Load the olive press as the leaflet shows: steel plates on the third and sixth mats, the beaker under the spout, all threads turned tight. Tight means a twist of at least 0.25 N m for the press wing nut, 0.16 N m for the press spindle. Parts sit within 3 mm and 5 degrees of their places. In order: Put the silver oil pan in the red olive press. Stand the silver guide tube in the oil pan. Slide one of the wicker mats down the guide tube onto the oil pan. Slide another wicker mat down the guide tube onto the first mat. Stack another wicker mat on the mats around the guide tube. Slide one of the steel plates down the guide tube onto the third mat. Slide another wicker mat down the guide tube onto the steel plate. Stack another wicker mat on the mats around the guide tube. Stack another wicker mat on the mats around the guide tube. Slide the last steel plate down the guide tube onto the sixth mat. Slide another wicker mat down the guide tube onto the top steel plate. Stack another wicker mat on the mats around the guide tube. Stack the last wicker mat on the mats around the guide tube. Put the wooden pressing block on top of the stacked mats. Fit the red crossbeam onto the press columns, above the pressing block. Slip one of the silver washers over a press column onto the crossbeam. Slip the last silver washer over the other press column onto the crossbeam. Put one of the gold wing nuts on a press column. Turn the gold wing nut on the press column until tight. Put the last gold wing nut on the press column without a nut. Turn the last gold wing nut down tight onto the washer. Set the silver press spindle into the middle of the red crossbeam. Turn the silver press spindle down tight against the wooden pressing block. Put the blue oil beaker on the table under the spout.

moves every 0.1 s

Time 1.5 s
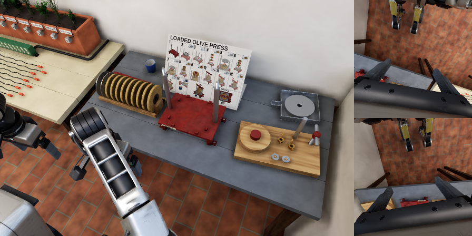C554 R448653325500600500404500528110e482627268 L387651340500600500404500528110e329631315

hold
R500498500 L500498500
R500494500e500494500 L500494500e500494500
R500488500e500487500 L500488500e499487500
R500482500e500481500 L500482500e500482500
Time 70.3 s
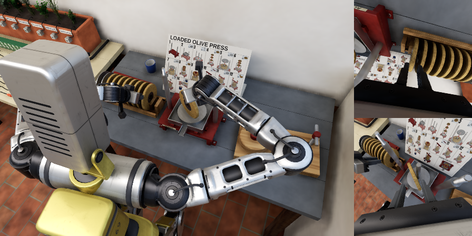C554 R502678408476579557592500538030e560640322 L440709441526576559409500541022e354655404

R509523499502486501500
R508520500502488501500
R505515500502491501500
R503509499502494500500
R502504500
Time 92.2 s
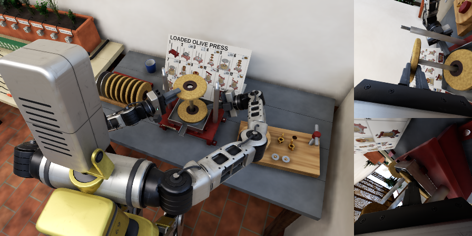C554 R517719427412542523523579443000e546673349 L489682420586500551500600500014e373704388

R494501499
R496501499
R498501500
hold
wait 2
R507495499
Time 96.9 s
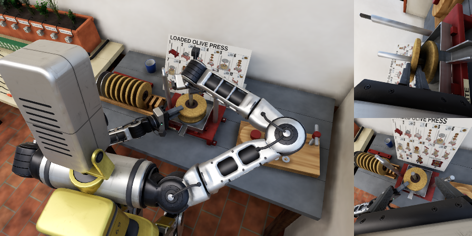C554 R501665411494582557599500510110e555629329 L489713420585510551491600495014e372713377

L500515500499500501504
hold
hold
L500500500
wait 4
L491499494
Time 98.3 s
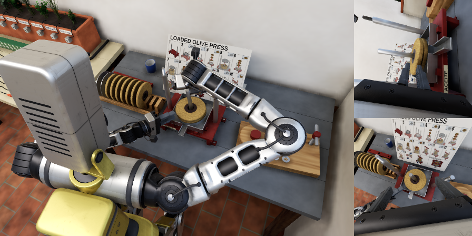C554 R501665411494582557599500510110e555629329 L479714415585513551487599496018e362713375

L484495505505503514500e481468532
L482494507505503516504
L481494508505503517500
L481495509505504517500
L481495510505504517500
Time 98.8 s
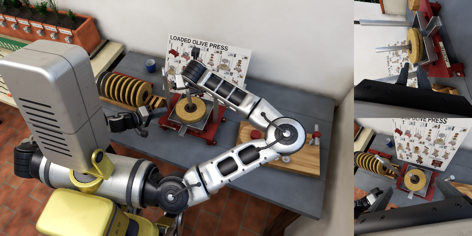C554 R501665411494582557599500510110e555629329 L470711419581533548459591508022e353694390

L480495511505503517500
L480495511505503517500e491462516
L480496511505503517500
L480496512505503517500
L480498512505503518500
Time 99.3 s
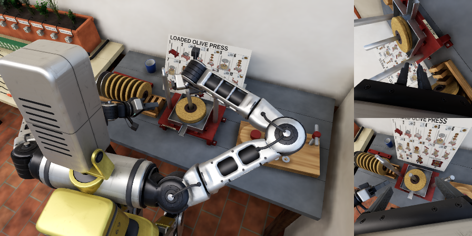C554 R501665411494582557599500510110e555629329 L459708426570552549433572520022e348675398

L480499513505503518500
L480499513505503517500
L479499514505503517500
L479501514505503517500e500477504
L480502514505503517500
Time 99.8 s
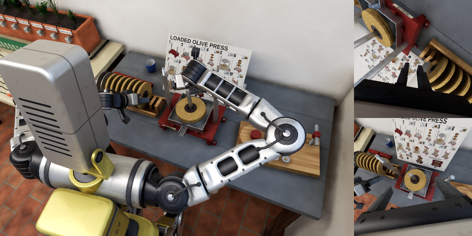C554 R501665411494582557599500510110e555629329 L447708433554567551416544531022e347662401

L480501514505503517500
L479501513505502517500
L479502513505502517500
L481501513504503516500
L483501512504502514500
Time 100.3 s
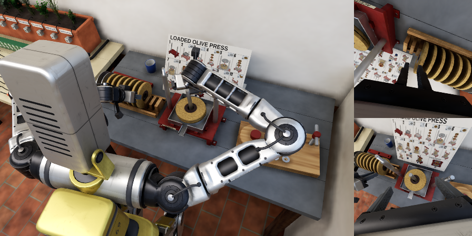C554 R501665411494582557599500510110e555629329 L436709441534575556409512539022e347655401

L487500509503501511500
L491500506502501507500
hold
L498500501501500501500
hold
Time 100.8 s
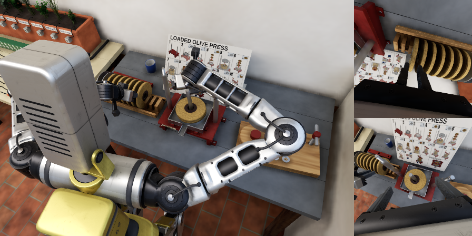C554 R501665411494582557599500510110e555629329 L432709444526576559409500541022e348653402

hold
hold
L503507506
L505515512
L505518514499501500500e511504505
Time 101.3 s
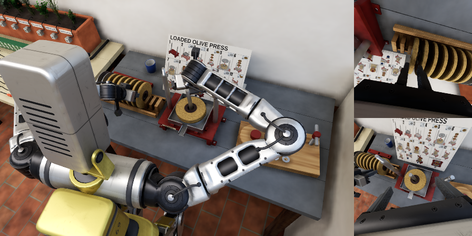C554 R501665411494582557599500510110e555629329 L434713447526576559409500541022e350655403

Re499496499 L506517513e510504504
L505515513
R499500500 L505514511
L503509507
hold
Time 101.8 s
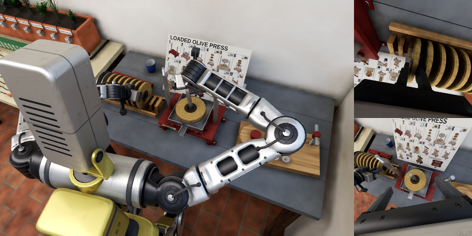C554 R501665411494582557599500510110e555628329 L436720453527577558409500542022e354658404

L499499500
L499499499500500500478
hold
hold
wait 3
L500498501
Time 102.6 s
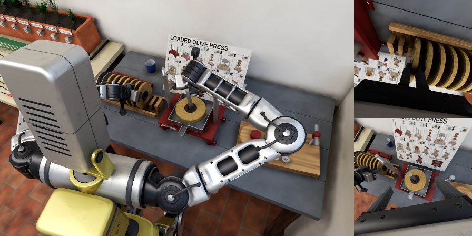C554 R501665411494582557599500510110e555628329 L436719453527577558409500542014e354658404

L500496501
L500494500
L500492500
L500480500
L500467500
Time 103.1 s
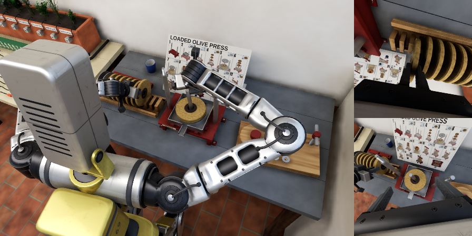C554 R501665412494582557599500510110e555628329 L436713453527577558409500542014e353656404

L501464500501500499500
L504467501500499496500e496484498
L510467505498499491500e499485499
L517463508496499486500
L521460509496498483500
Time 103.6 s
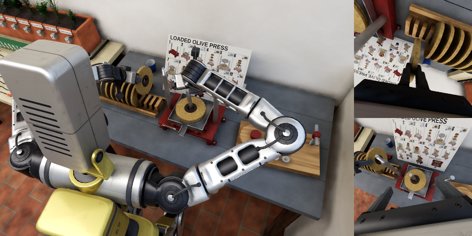C554 R501665411494582557599500510110e555628329 L441693455538575555410516540014e352648404

L524459508496498482500
L526458507496499482500
L526458507496499482500
L527458505496498482500e509493503
L528458503496497483500
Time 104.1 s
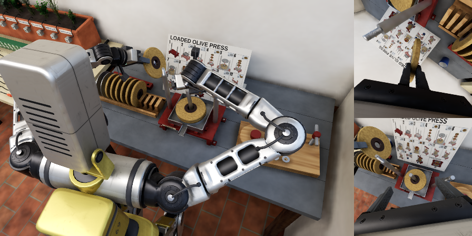C554 R501665411494582557599500510110e555628329 L456670458559563550420549533014e356645405

L530459499496498483500
L531461496496498482500
L532465492496498482500
L534470486496498482500e515498504
L534482479495497482500e514503504
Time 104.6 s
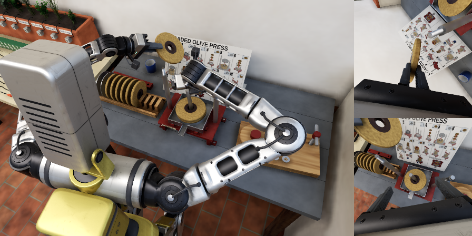C554 R501665411494582557599500510110e555628329 L474651453575546547439576524014e364644407

L532494472495497482500e512511504
L527509468496498482500
L521520467495498482500
L516528469495498482500
L512532471495498483500
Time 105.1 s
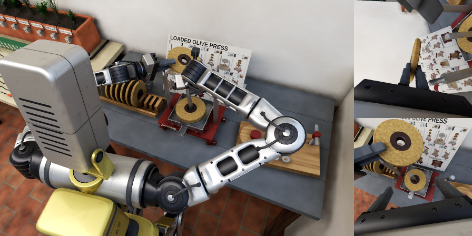C554 R501665411494582557599500510110e555628329 L485659437584526547464592514014e369660408

L510534472495497483500
L508535473495497482500
L506534476495497483500
L504531479496497485500e506556468
L503524484498498489500e504540472
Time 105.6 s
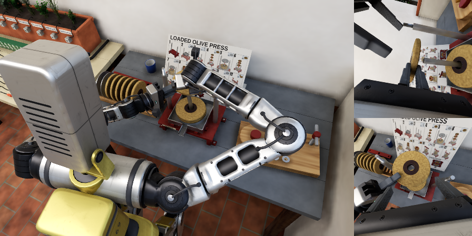C554 R501665411494582557599500510110e555628329 L489679422586503551495600501014e372696395

L502516489499499493500e503527479
L501507495499500497500e502514489
L500502499e501505496
Le500500499
hold
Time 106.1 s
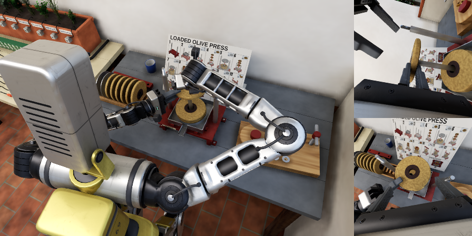C554 R501665411494582557599500510110e555628329 L489682420586501551499600500014e373703389

hold
hold
L496504497501499499500
L493509495
L495515497500500499500
L499521500
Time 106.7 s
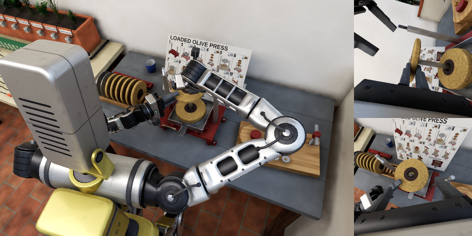C554 R501665411494582557599500510110e555628329 L487685419586500551500600501014e371706386

L501528502499500501500e499509491
L503533501498500503500e500506493
L504536502497500504500
L504536501497500504500
L503532501498500504500
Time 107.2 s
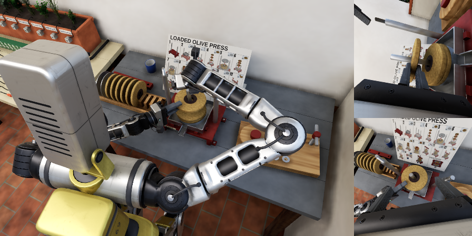C554 R501665411494582557599500510110e555628329 L489704420586507551494600496014e371711380

L503526501498500503510
L501515501499500502504
hold
L500501500
hold
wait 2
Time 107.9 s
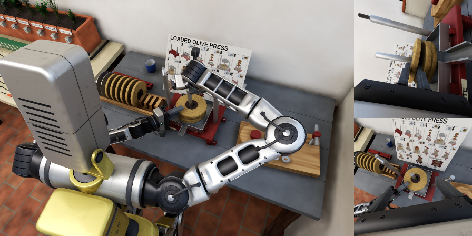C554 R501665411494582557599500510110e555628329 L489712420585511551491599495018e372713378

hold
L491499495
L482498489e481500496
L479497487e478499495
L479497489500500501500e478497496
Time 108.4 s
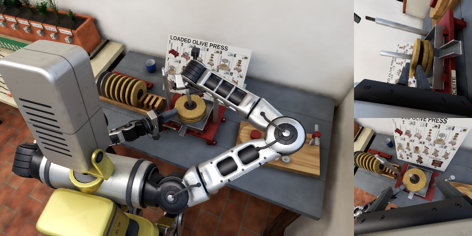C554 R501665411494582557599500510110e555628329 L483711416585511551491599495018e365713377

L475498498501500506500e474486506
L470500507503501511500e469473518
L464499514504502514500
L459499518505502517500
L456498519505502518500
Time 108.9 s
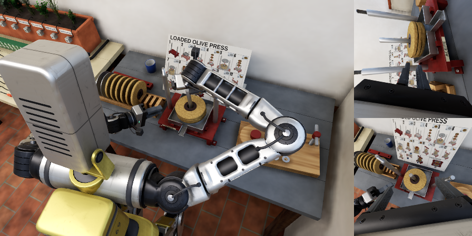C554 R501665411494582557599500510110e555628329 L465710421583525550470595502018e348697385

L455498519505502517500e465449512
L456498520505502517500e469450507
L456498520504503517500
L455499520504503517500
L455498520505503517500
